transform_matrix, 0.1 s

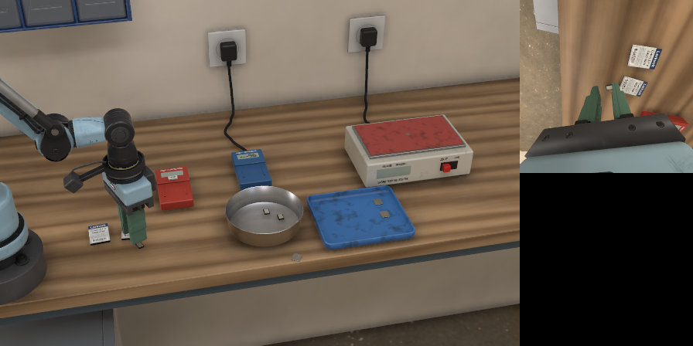R 235 15 44, 0 0 -100, -38 93 0, 23. Camera 267 -1036 883, 15 80 -57, 98 -20 -2
matrix: -0.926 -0.378 0.001 0.235 -0.378 0.926 0.002 0.015 -0.002 0.001 -1.000 0.044; gripper: 0.023

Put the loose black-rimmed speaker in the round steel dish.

matrix: -0.926 -0.378 0.001 0.236 -0.378 0.926 0.002 0.016 -0.002 0.002 -1.000 0.035
